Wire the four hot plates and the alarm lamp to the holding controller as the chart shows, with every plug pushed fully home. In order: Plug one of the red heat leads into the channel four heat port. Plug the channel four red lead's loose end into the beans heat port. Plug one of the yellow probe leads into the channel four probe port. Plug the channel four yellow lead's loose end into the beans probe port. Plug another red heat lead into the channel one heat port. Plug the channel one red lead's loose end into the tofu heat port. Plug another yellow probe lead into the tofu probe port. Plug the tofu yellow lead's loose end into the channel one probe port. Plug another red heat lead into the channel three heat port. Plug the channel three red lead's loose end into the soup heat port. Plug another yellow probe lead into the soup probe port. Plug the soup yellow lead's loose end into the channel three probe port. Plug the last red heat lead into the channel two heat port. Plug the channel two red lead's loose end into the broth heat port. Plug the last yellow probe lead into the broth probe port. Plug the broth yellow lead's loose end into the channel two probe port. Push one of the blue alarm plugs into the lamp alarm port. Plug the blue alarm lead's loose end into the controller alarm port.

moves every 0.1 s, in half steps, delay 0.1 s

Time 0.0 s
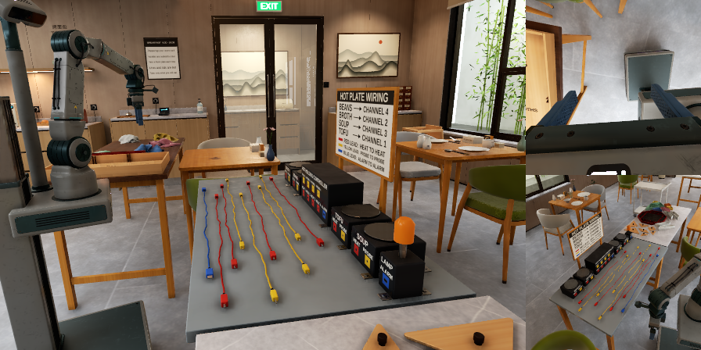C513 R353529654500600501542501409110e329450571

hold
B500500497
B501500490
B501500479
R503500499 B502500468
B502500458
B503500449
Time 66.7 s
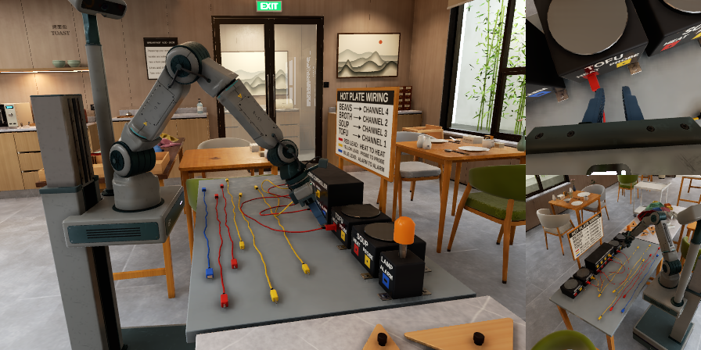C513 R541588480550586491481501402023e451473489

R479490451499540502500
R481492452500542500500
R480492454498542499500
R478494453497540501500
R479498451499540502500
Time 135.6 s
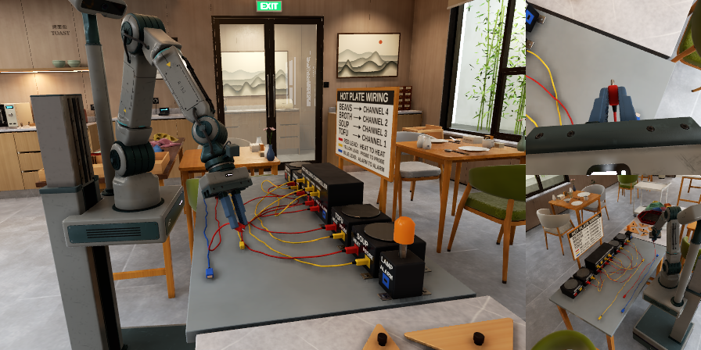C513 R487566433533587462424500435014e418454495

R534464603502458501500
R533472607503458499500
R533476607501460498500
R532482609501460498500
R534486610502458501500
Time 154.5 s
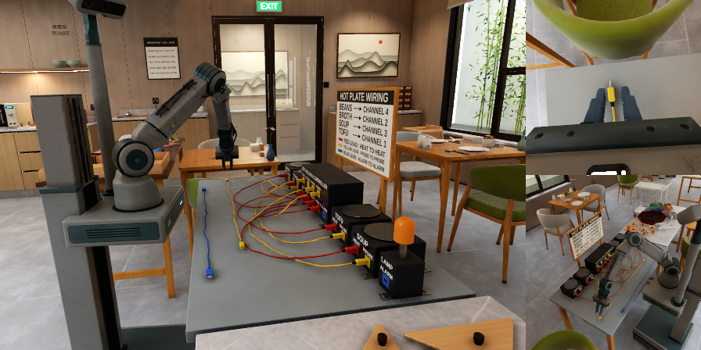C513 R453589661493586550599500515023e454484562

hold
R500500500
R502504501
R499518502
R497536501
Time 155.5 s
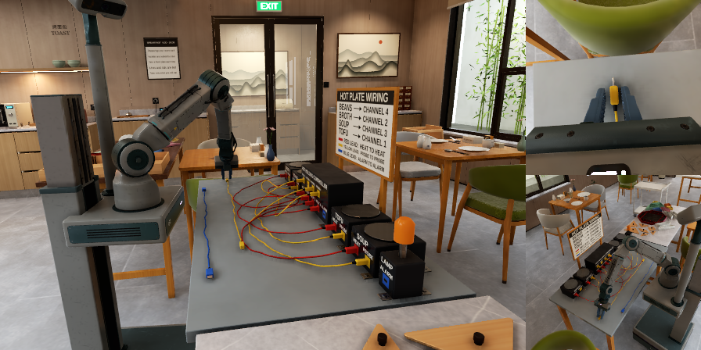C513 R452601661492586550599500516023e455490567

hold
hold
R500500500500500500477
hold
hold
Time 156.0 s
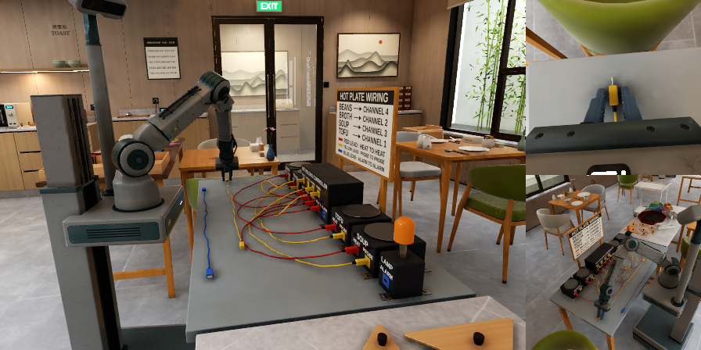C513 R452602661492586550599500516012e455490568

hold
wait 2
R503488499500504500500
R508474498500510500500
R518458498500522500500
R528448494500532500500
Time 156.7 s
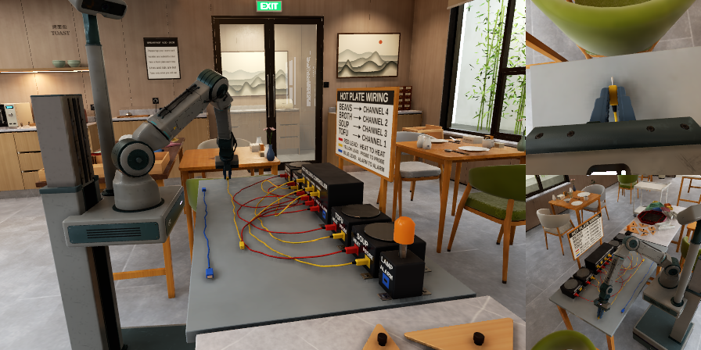C513 R454597661496586550600500509012e452486567

R536446492500538500500
R541450488500538500500
R548458485498538499500
R552464482498540499500
R556468479501540498500
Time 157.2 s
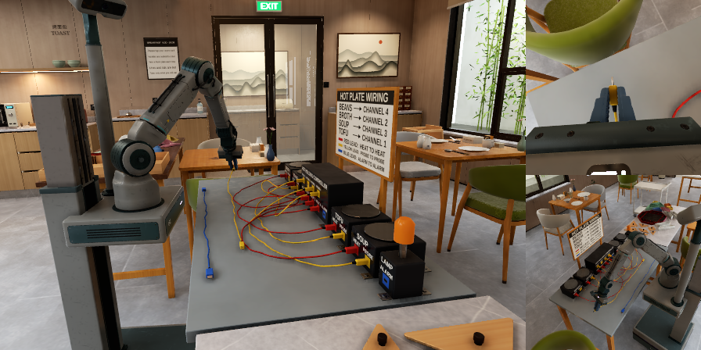C513 R465586658512587548597500475012e440475566

R558474476501540498500
R560480474500538500500
R560486474500538500500
R562492474498538499500
R561494473498540499500
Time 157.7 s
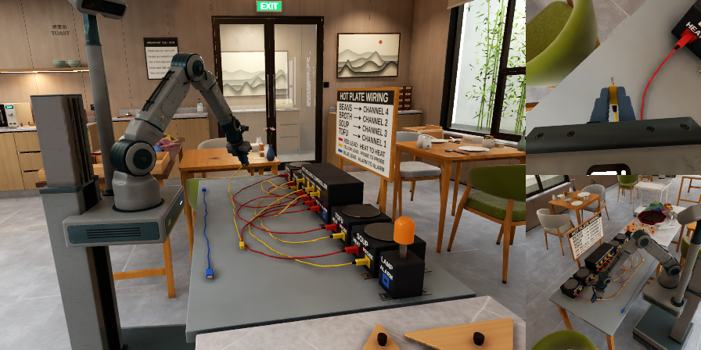C513 R480581652528587542583500444012e432472568

R561500473500540500500
R561504473501538498500
R561510473501538498500
R558514473498538499500
R558518473498540499500
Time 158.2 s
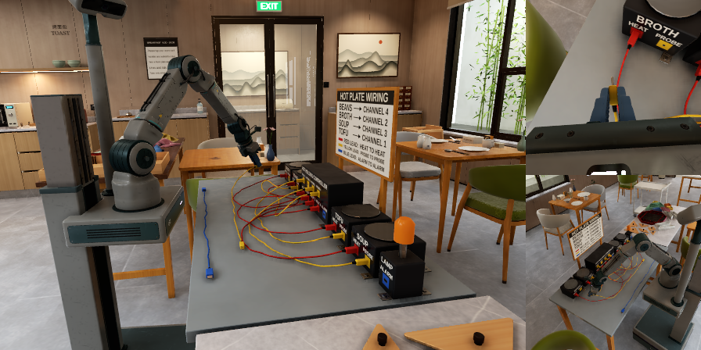C513 R495583645540587530559500419012e428475575

R557522475500540500500
R554528475500538500500
R548534477500538500500
R542538479499538497500
R533540486499534497500
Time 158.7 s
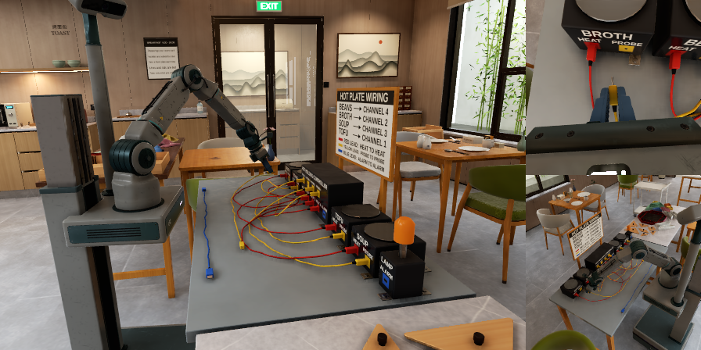C513 R509590639548587514528500404012e428485585

R525538490500526500500
R518532495500516500500
R509520497
hold
hold
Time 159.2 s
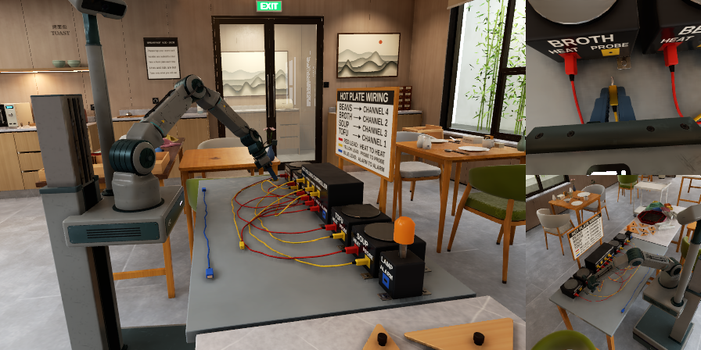C513 R512597638549587508516500401012e429492590

hold
R516498501
R534500503
R543500504
R540500504
R530498505
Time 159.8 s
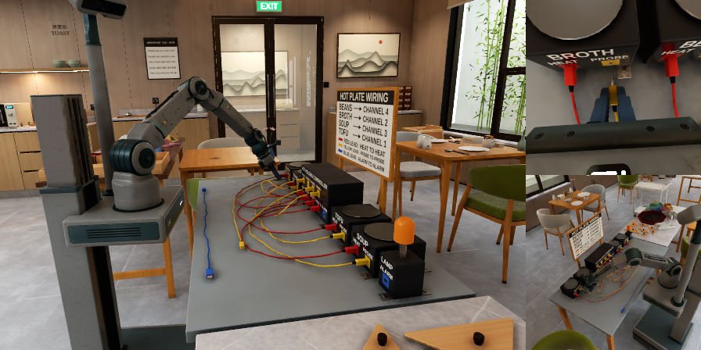C513 R519597638549587507516500401012e434495589

R526500505
R521500504
R522500502
R528500504
R527500503
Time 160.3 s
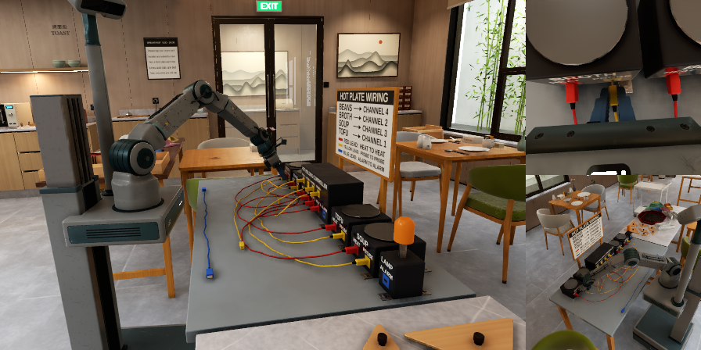C513 R524597639549587507516499401012e438498589

R524502504
hold
hold
R506500502
R498500499
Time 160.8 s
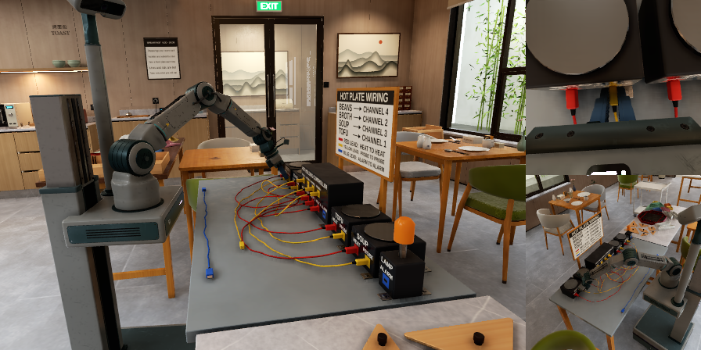C513 R526597640548587507516499401012e439498589

R497500501
R498500499501500498512
hold
R498500499
hold
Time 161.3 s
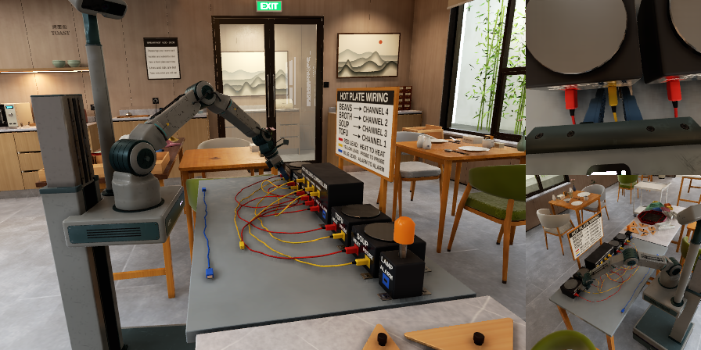C513 R526597639549587508516500401024e439498589

R496498502
R493486500e500488493
R486472496
R477450480500500500500
R467438462
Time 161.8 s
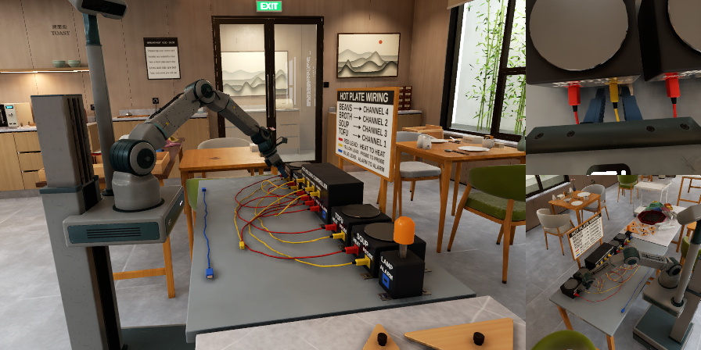C513 R523593639550587508516500401024e436492586

R463434436
R463446410
R464460393
R466470387499504502500
R466478383499516502500
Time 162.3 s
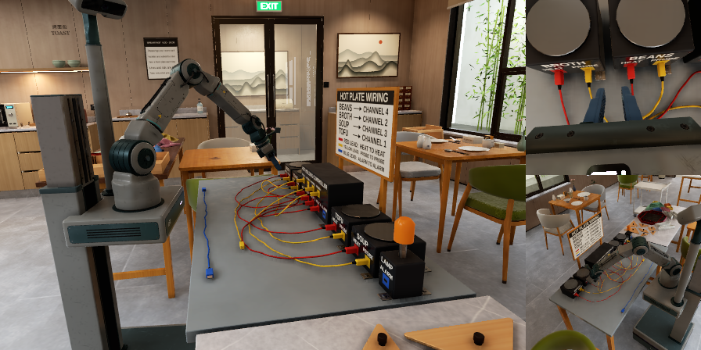C513 R515580622550586508516500401024e429476576

R468486379499530502500
R468490379500538500500
R471494379500542500500
R472496377500542500500
R475498377497542501500
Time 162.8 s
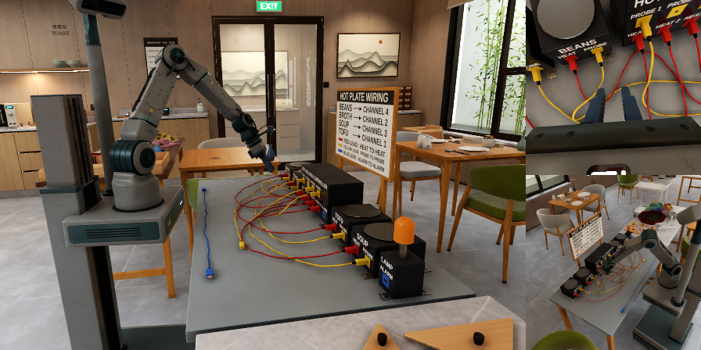C513 R507576588550587495488501401024e417465567

R475500377497542501500
R474502378500542500500
R472504377500542500500
R472506377499542502500
R474508378497540501500
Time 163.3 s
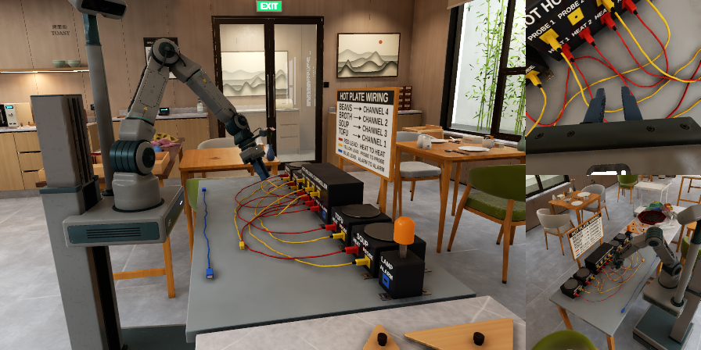C513 R501577560545587479457501410024e413462564

R474508378498540499500
R474510378500540500500
R473510380500542500500
R474512378499542502500
R473514380499540502500
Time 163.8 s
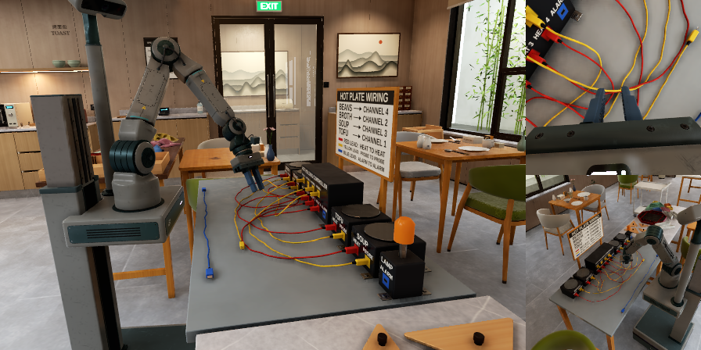C513 R494579526533587463425500433024e419462561

R475516381500540500500
R473516383498540499500
R473518383498540499500
R475520384500540500500
R477522388500538500500
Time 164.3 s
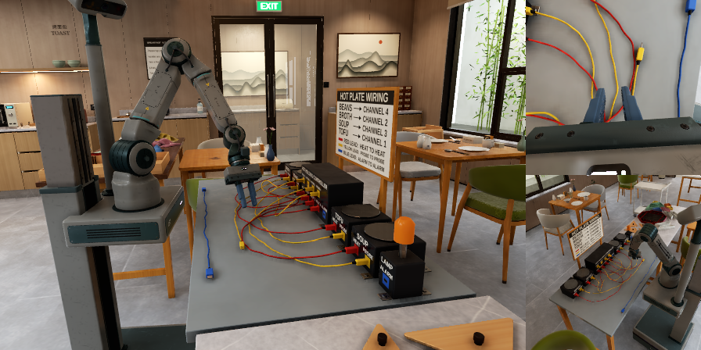C513 R487584495518587453407500464024e433465555

R480524399500536500500
R482524424499524502500
R489522447500512500500
R495512475
R498504492
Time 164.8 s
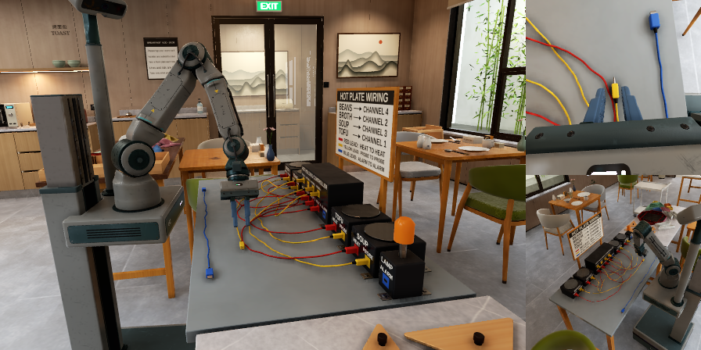C513 R483590474507587451401500485024e446469546

hold
hold
hold
hold
R500518500
R501536498500498500500
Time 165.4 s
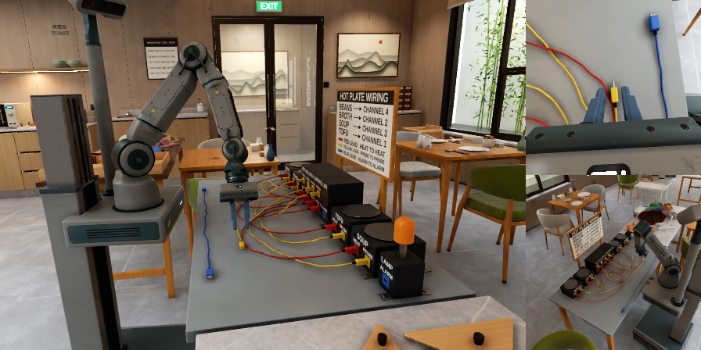C513 R483590474508587451401500485024e446469546

R501548498
R501548498
R500538500
R500524500
hold
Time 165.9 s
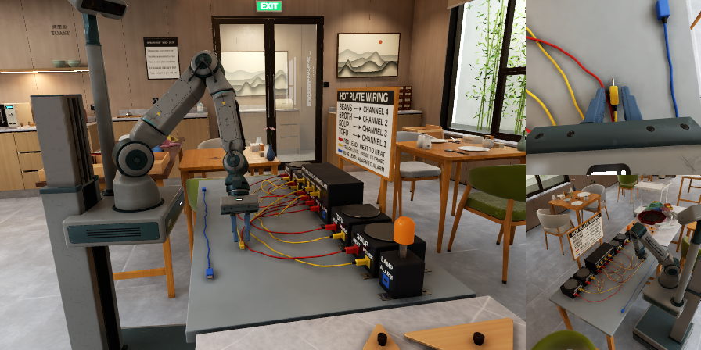C513 R483601474508587451401500484024e456477546

R500502500
hold
R500500500500500500476
hold
hold
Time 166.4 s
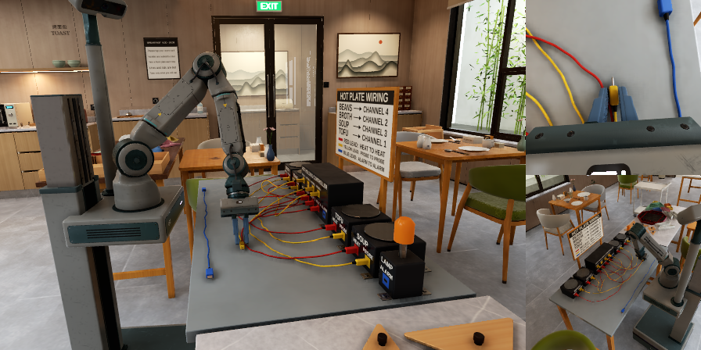C513 R483602474508587451401500484012e456477546

hold
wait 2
R508484503500496500500
R516468505500490500500
R528448516500480500500
R536436526500470500500
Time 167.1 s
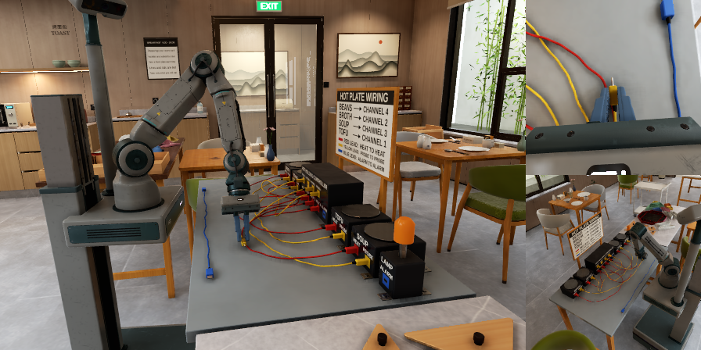C513 R485597475510587451402500479012e451472546

R542432542500462500500
R541438550500462500500
R541446558500462500500
R541452565500462500500e442466491
R540458571500460500500e447470490
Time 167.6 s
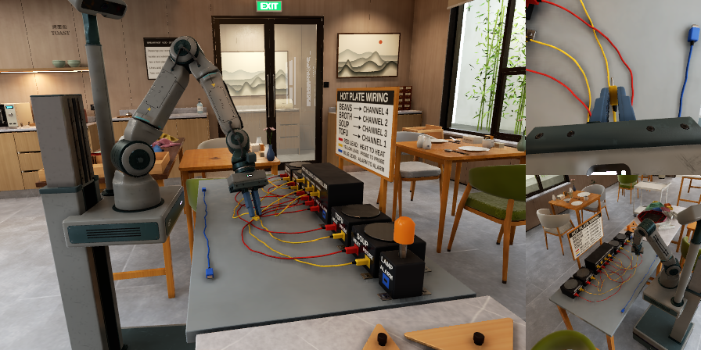C513 R495581487525587457414500449012e434461545

R539464575500462500500e454476490
R539470580500462500500
R538474582500462500500
R535478582500460500500
R536482585500460500500
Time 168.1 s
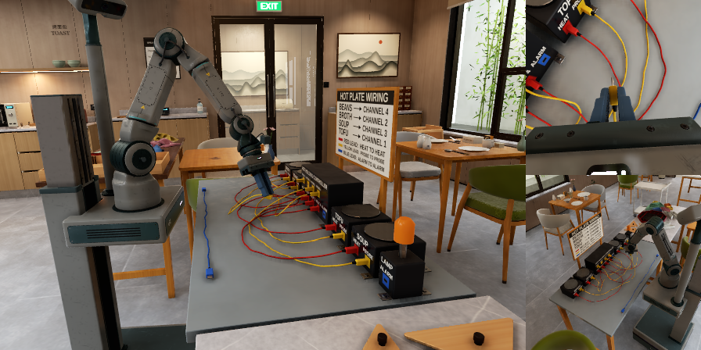C513 R505573507538587468436500423012e425457543

R534486587500462500500
R533490588501462498500
R532494587503462499500
R532500587502462501500
R532504587500462500500
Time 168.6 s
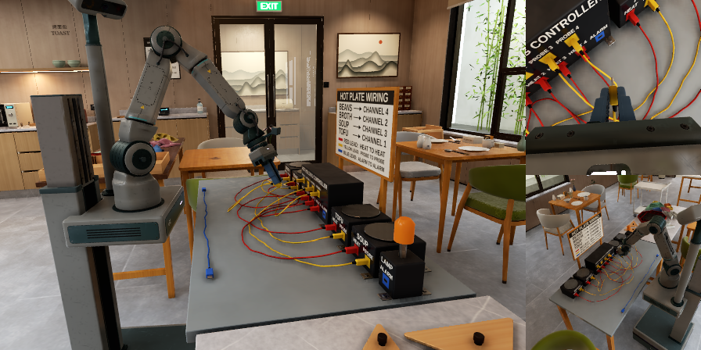C513 R514570529547587483466500406012e425456541

R531510589500460500500
R530516586500460500500
R532522583503462499500
R529532576503462499500
R525540564500466500500
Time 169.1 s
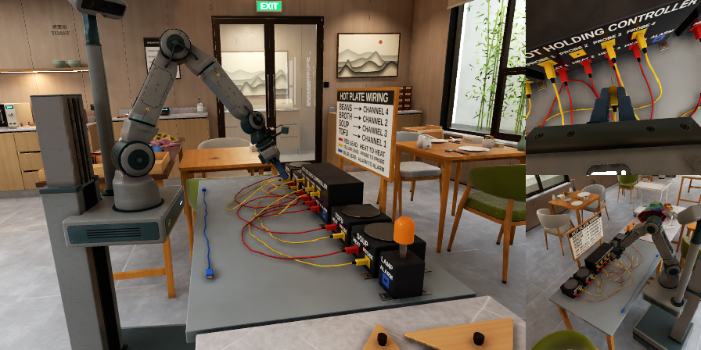C513 R521573550550587498496500400012e431459541

R521542542500474500500
R515538524500486500500
R506522509502494501500
hold
hold
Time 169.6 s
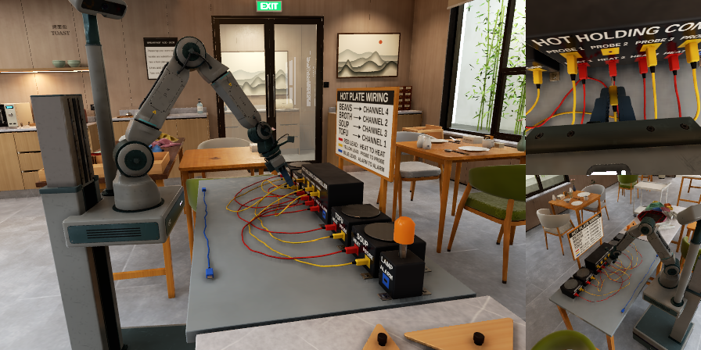C513 R525582560549587508515500401012e441464541

hold
R517498499
R535496501501498498500
R544496505
R542496506
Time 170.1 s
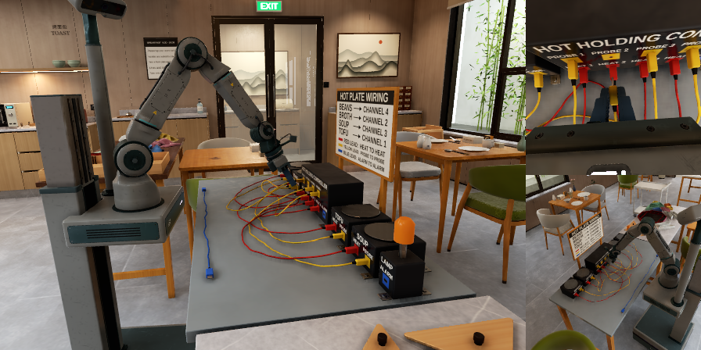C513 R530582560549587508516500401012e444466539

R531498503
R524498504
R522498502
R524500504
R526500505
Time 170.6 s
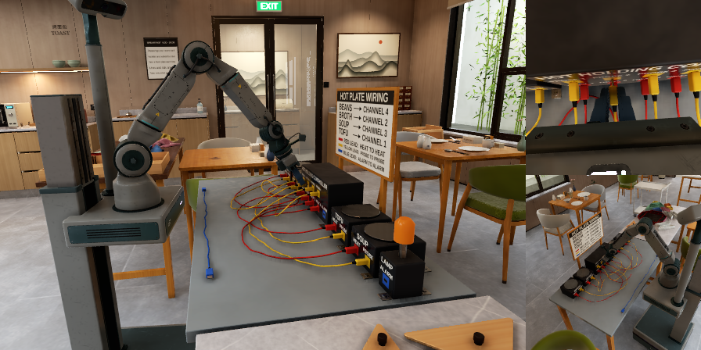C513 R537581561549587508516500401012e449468538

R526500505499500497500
R524500504
hold
hold
R506500502
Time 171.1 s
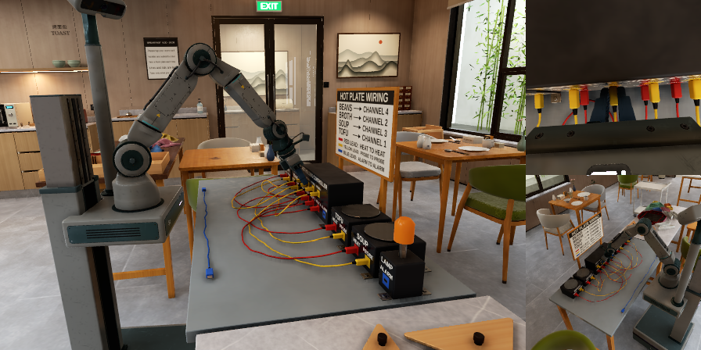C513 R539581561548587508516500401012e450469538

R500500500
R497500501
R498500499501500498512
hold
hold
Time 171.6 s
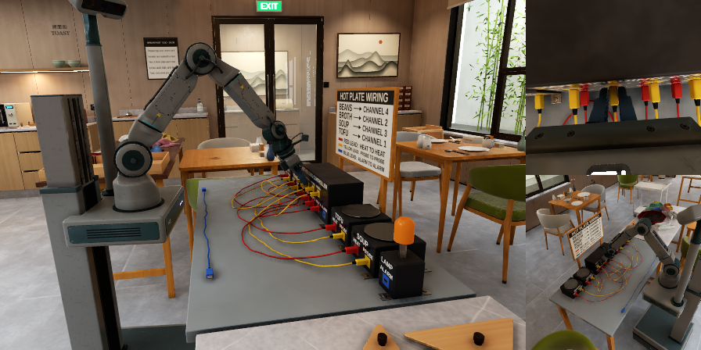C513 R539582561550586508516500401024e449469538

hold
R497498501
R494486498
R487476494500502500500
R470470473500508500500
R453474448500516500500
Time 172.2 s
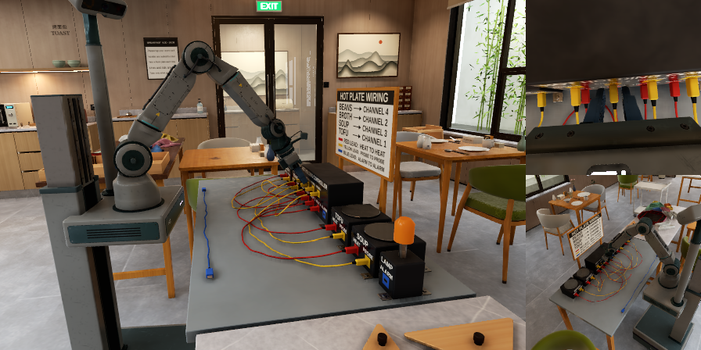C513 R537578560550586508515500401024e445466537

R441480421500526500500
R439488406500534500500
R438496400500538500500
R439500399499540502500
R440502397499538502500
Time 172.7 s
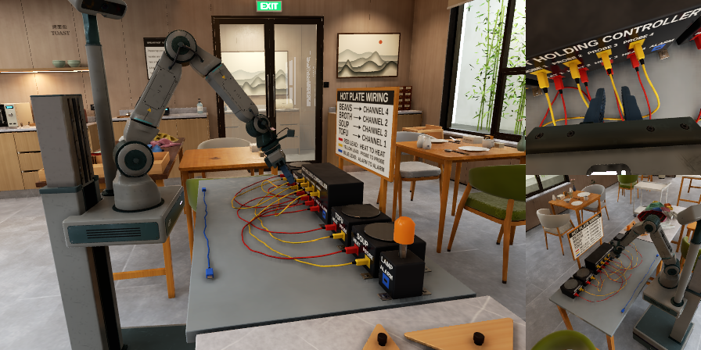C513 R522575539550586495489501401024e432459538

R441504395499538502500
R441508395500538500500
R443508396500538500503
R443508396500538500500
R443508396499538502500
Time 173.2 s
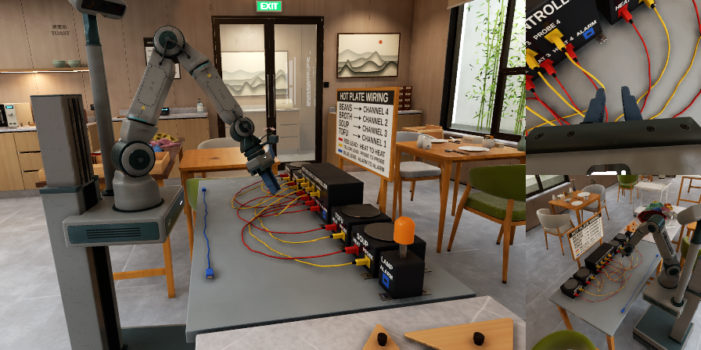C513 R509576515546587481460501408025e427457539

R443510396497538501500
R443512396497538501500
R443512396500538500500
R441512395500538500500
R443512396499538502500
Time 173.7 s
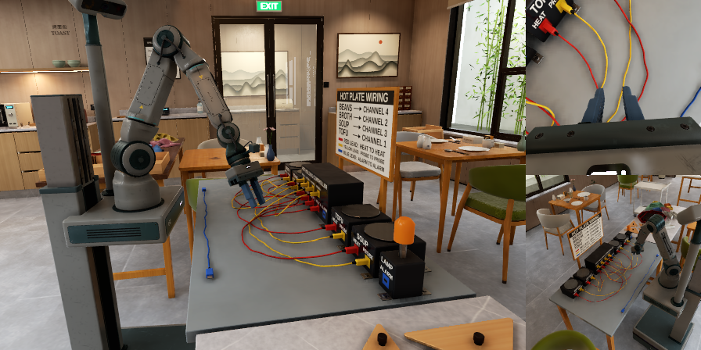C513 R493579486536587465430501429027e429457536

R442514398499538502500
R444516399500538500500
R442516398500538500500
R444518399499538502500
R444518402499536502500
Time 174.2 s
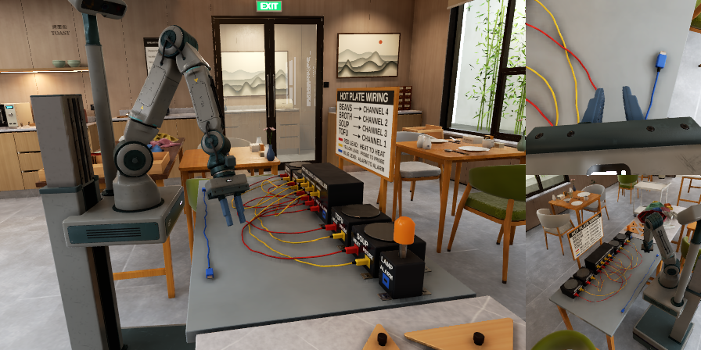C513 R478583459522587455410500456027e438460526

R447522406500536500500
R449522412498532499500
R462524433498522499500
R476522456500512500500
R490512479
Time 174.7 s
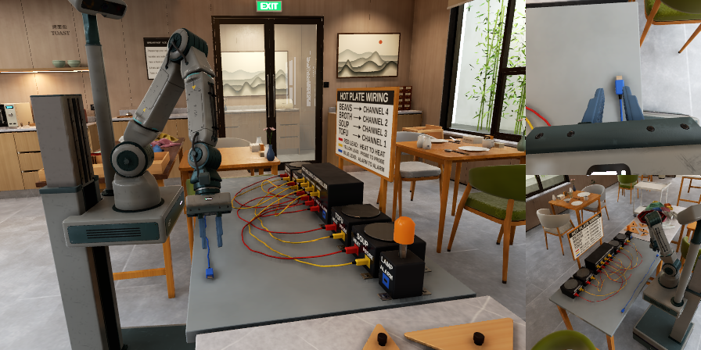C513 R466589438510587451402500481027e446464512

hold
R499500502
hold
R500504500
R501518498
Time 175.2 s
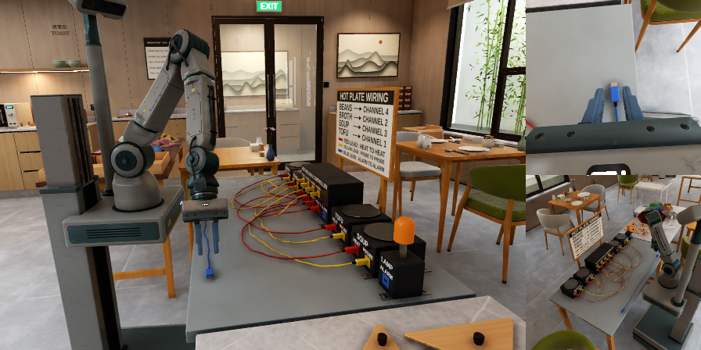C513 R465590436509587451402500482027e447465511

R499536497
R500548496500498500500e548536485
R499552497e549540487
R500540500e537532491
R500524500e522520492
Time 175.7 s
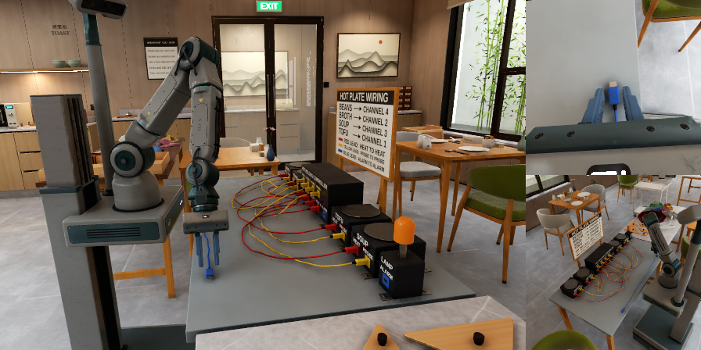C513 R465600436510587451402500481027e457473508

R500510500e509508497
Re503502499
R500500500
R500498500500500500473
hold
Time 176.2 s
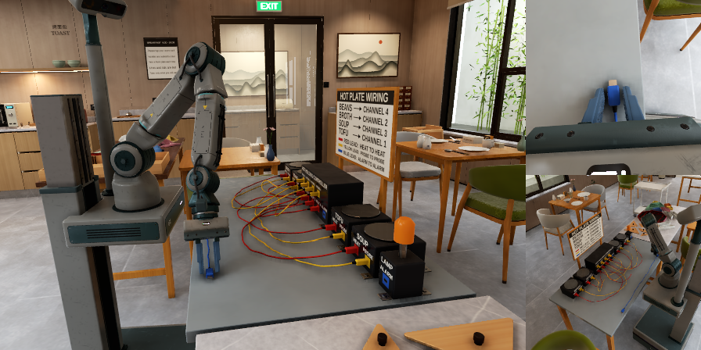C513 R465602436510587451402500481027e458474507

R500500500
hold
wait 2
R503484499500496500500
R510464499500490500500
R521440497500478500500
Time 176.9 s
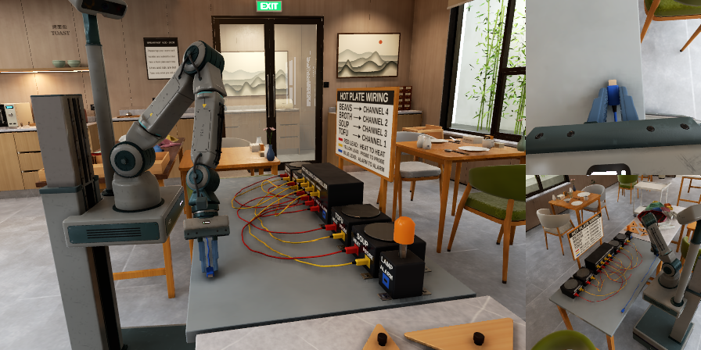C513 R466599436511587452403500478017e455471508

R536428492500466500500
R550428485500460500500
R562436478500458500500
R572450473500458500500
R577462469500460500500
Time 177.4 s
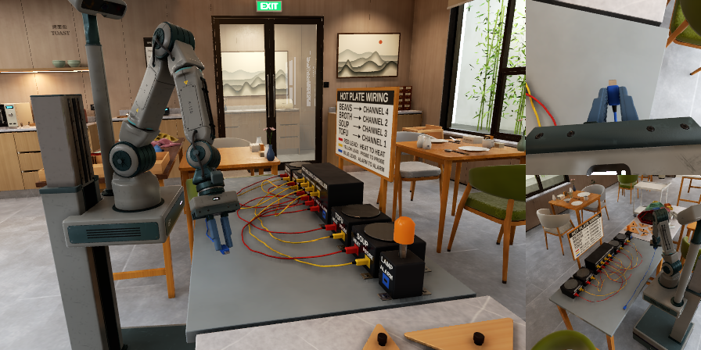C513 R479582432526587458415500447017e435460499

R583476468500460500500
R588484467501458498500
R590494468501458498500
R588502467501458498500e481542400
R589510469501458498500
